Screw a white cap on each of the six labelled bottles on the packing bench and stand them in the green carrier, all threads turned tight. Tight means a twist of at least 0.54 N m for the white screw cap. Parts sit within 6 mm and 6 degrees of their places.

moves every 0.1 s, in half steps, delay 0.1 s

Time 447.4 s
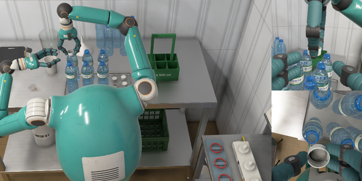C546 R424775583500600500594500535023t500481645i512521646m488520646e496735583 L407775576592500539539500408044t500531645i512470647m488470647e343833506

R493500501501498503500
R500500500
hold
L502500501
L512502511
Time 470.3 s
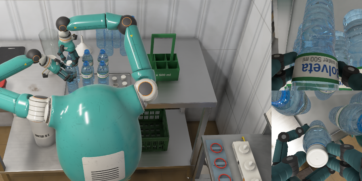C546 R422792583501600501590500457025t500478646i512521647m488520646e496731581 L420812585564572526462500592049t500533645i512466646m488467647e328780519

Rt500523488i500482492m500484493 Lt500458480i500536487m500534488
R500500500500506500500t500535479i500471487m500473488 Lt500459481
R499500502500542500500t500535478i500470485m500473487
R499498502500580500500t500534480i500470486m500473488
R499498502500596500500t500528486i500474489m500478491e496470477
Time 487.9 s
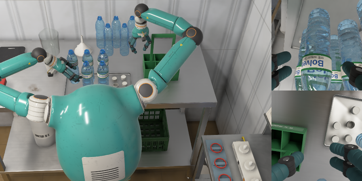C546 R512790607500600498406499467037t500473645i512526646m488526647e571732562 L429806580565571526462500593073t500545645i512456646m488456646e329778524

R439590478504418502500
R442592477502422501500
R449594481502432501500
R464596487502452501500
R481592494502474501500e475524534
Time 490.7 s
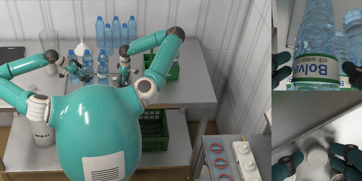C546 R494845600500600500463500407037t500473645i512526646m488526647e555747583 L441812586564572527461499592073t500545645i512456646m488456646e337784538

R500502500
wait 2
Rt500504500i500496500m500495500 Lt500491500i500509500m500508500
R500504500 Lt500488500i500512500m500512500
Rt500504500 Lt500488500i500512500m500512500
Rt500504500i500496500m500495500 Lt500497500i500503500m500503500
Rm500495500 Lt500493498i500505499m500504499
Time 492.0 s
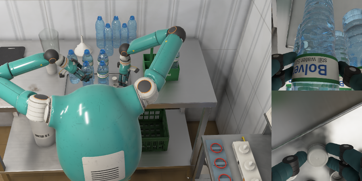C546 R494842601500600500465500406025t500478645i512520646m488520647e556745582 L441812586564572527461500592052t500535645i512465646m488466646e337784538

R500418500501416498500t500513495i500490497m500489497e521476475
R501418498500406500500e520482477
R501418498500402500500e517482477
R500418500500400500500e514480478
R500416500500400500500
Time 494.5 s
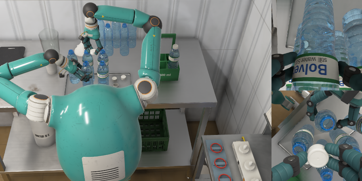C546 R452776587500600500415500552023t500480645i512519646m488520646e524735587 L441812586564572527461499592052t500535645i512466646m488466646e337784538

R466502491501458503500
R484502496501478503500
R496500498
hold
hold
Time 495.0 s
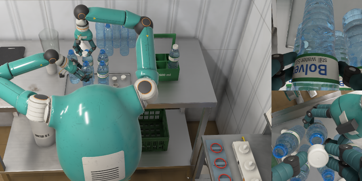C546 R444777585500600500402500519023t500480645i512519646m488520646e516737588 L441812586564572527461499592052t500535645i512466646m488466646e337784538

R501512498
R501524498
R500536500
R501542498501500498500
R499538497
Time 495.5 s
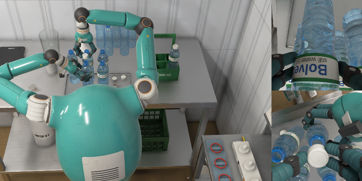C546 R444782585500600500402500520023t500480645i512519646m488520646e517739589 L441812586564572527461499592052t500535645i512466646m488466646e337784538

R499526497
R500512500
hold
hold
hold
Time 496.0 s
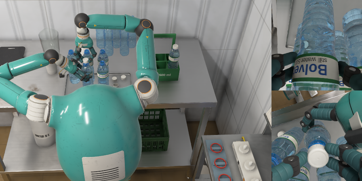C546 R444788584501600500402500520023t500480645i512519646m488520646e517742590 L441812586564572527461499592052t500535645i512466646m488466646e337784538

R500502500
R500506500
R500510500
R500510500
R500510500
R500510500
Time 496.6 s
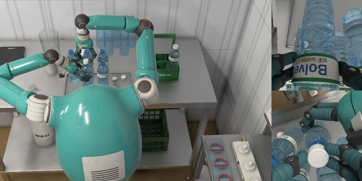C546 R444790584500600500402500520023t500480645i512519646m488520646e517743591 L441812586564572527461499592052t500535645i512466646m488466646e337784538

R500510500
R500510500
R500500500 L500500500
hold
hold
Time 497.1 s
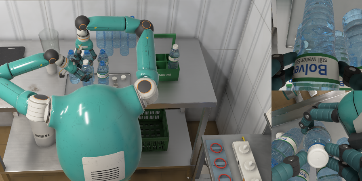C546 R444791584500600500402500520023t500480645i512519646m488519646e517744591 L441812586564572527461499592052t500535645i512466646m488467646e337784538

hold
hold
hold
R499500502500504500500t500514495i500490497m500487495
R499502502500534500500t500518493i500487496m500484494
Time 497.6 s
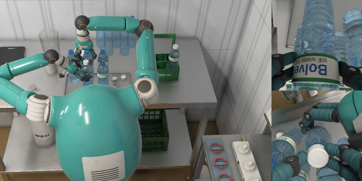C546 R444791584500600500402500520023t500480645i512519646m488519646e517744591 L441812586564572527461499592052t500535645i512466646m488467646e337784538

R500502500498568499500
R500504500498584499500
R500504500500588500500
R502502501500588500500
R501502503500588500500
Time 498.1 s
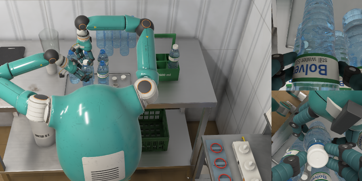C546 R443791584500600500429500571022t500480645i512518646m488519646e518741590 L441812586564572527461499592052t500535645i512466646m488467646e337784538

R501504503498588499500
R500504500498588499500
R500502500500588500500
R502502501500588500500
R502502501500588500500
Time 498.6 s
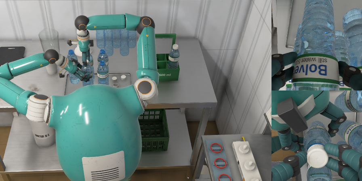C546 R443791584500600500504500600022t500480645i512518646m488519646e518736588 L441812586564572527461500592052t500535645i512466646m488467646e337784538

R502502501500588500500
R500502500498588499500
R500502500498588499500
R500500500500588500500
R502500501500588500500
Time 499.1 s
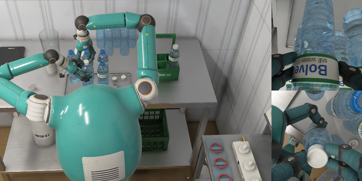C546 R443791584500600500577500564022t500480645i512518646m488519646e518731585 L441812586564572527461499592052t500535645i512466646m488466646e337784538

R500502500500588500500
R500502500500588500500
R500502500498588499500
R500502500498588499500
R501502498500588500500
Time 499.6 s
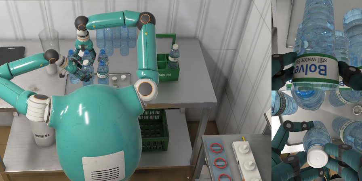C546 R444791584500600500599500487022t500479645i512518646m488519646e518726581 L441812586564572527461499592052t500535645i512466646m488466646e337784538

R501502498500588500500
R501502498500588500500
R500502500500588500500
R498502499500588500500
R500502500498586499500
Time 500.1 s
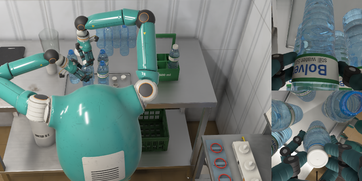C546 R444791584500600501557500418022t500479645i512518646m488519646e517720576 L441812586564572527461499592052t500535645i512466646m488466646e337784538

R500502500500586500500
R500502500500588500500
R499502497500588500500
R498502499500588500500
R498502499500588500500
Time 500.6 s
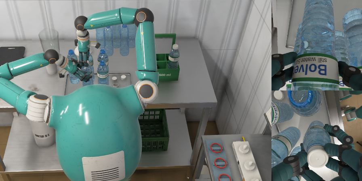C546 R444791584501600500478501403022t500479645i512518646m488519646e514715571 L441812586564572527461499592052t500535645i512466646m488466646e337784538

R498504499500588500500
R498504499500588500500
R498502499500588500500
R500502500500582500500
R498504499499554502500
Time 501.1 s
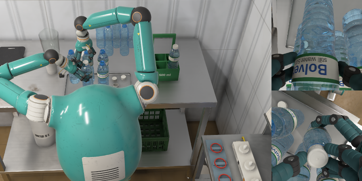C546 R444791584501600500413501451022t500479645i512518646m488519646e511709563 L441812586564572527461499592052t500535645i512466646m488466646e337784538

hold
R500502500
hold
R500500500500500500500t500515494i500490497m500488496
Rt500506498i500496499m500495499
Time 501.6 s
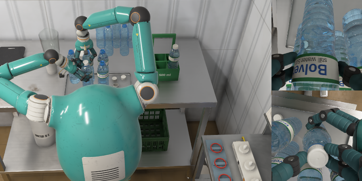C546 R444792584500600500404500474022t500480645i512518646m488519646e510707561 L441812586564572527461500592052t500535645i512466646m488466646e337784538

R498500499t500499500i500501500m500501500
R497500501500498500500t500498500i500502500m500502500
R497500501500494500500t500497500i500503500m500503500
R498500499500458500500t500497500i500504500m500504500
R500500500500416500500
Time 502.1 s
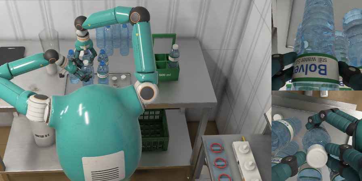C546 R444791584500600500404500472028t500476645i512520646m488521646e510708561 L441812586564572527461499592052t500535645i512466646m488466646e337784538

R502502501500396500500t500498500
R502500501502392501500t500499500i500502500m500502500
R500500500502392501500i500502500m500502500
R500500500500392500500i500503500
R502500501500390500500t500499500m500502500e511526529
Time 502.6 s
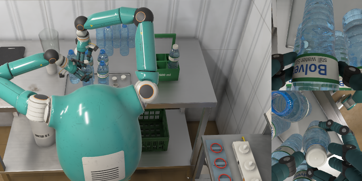C546 R444791584500600501464501407034t500473645i512524646m488525646e515715571 L441812586564572527461499592052t500535645i512466646m488466646e337784538

R501500503500390500500
R500500500500392500500
R500500500500392500500
R500502500500392500500
R500502500500396500500e507526520
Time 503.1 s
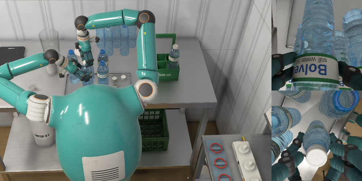C546 R444791584500600500561500421037t500472645i512526646m488527646e517723579 L441812586564572527461499592052t500535645i512466646m488466646e337784539

R500500500500432500500
hold
R500502500500496500500
hold
hold
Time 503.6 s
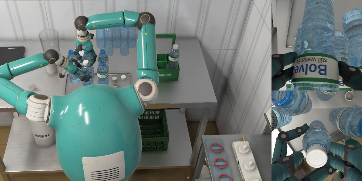C546 R444791584500600500592500461037t500472645i512526646m488527646e518727582 L441812586564572527461499592052t500535645i512466646m488466646e337784538

R499500497t500503500i500498500m500497500
Rt500511500i500489500m500489500 Lt500475493i500520495m500519496
R499502497t500511500m500489500 Lt500462485i500531490m500530491
Rt500502500i500499500m500499500 Lt500458482i500534489m500533490
Rt500514493i500492496m500492496 Lt500458481i500536488m500534489
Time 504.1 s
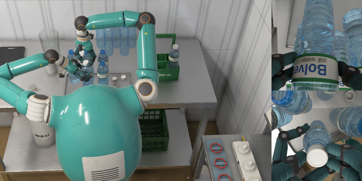C546 R443791584500600500592500461025t500478646i512520647m488520647e518727582 L441812586564572527461499592050t500533645i512466646m488467646e337784538

R500502500500508500500t500529484i500480491m500480491
R500502500500542500500t500537477i500472486m500472486
R500500500500580500500t500534479m500473487 Lt500460482
R497500501500596500500t500536478i500470486m500471486e495470477
R497498501500600500500m500471487
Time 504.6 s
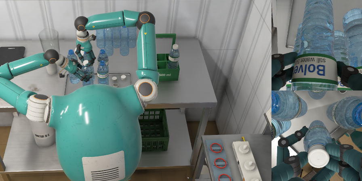C546 R443792584500600500576500435021t500481644i512519645m488518645e517725580 L441812586564572527461499592048t500532644i512466646m488467646e337784538

R499498502500600500500t500535479
R499498502500600500500
R499500502499600502500
R500500500502594501500e491472470
R500498500502570501500
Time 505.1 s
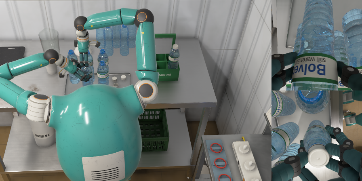C546 R443792585500600500492500400020t500481644i512519645m488518645e515718574 L441812586564572527461499592048t500532644i512467646m488468646e337784538

R499500502500544500500
R501502503498532499500
R499500502500528500500
R500500500502528501500
R500500500500530500500
